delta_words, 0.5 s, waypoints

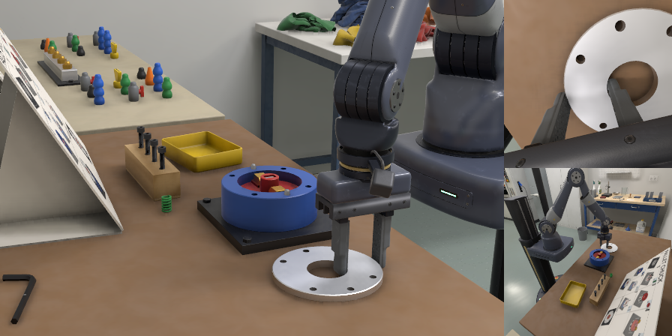R 141 456 959, 0 100 0, -92 0 -39, 45. Base. Camera 1329, 0 33 95, 100 0 0

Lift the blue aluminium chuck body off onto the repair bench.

R down 1 ccw 1 open 11 B500500500
